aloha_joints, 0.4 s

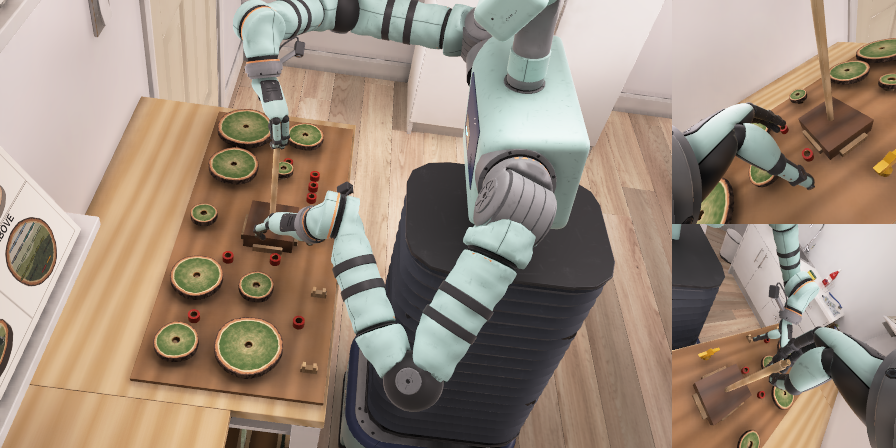R joints 87 34 -53 86 -100 97 107, 455 27 258, 0 -1 -100, -37 93 -1, 10, tips 12 28 104, 21 53 106, 5 48 104. L joints 27 49 -28 135 65 -91 90, 415 130 111, -3 -37 -93, -100 9 0, 76, tips 12 5 105, 18 -84 106, 4 -83 106. Torso joints 243. Base. Camera 347 1019 1083, -2 -69 -72, -99 -8 10
[0.479, 0.847, -0.490, 2.349, 1.129, -1.588, 1.575, 0.95, 0.012, 0.005, 0.105, 0.018, -0.084, 0.106, 0.004, -0.083, 0.106, 1.513, 0.598, -0.921, 1.498, -1.752, 1.685, 1.874, 0.12, 0.012, 0.028, 0.104, 0.021, 0.053, 0.106, 0.005, 0.048, 0.104, 0.243, 0.000, 0.000, 0.000]

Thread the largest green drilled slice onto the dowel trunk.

[0.477, 0.848, -0.489, 2.350, 1.129, -1.587, 1.574, 0.95, 0.013, 0.005, 0.105, 0.018, -0.084, 0.106, 0.004, -0.084, 0.106, 1.786, 0.411, -1.259, 1.039, -1.621, 2.201, 0.665, 0.29, 0.013, 0.023, 0.105, 0.020, 0.057, 0.106, 0.005, 0.057, 0.105, 0.243, 0.000, 0.000, 0.000]
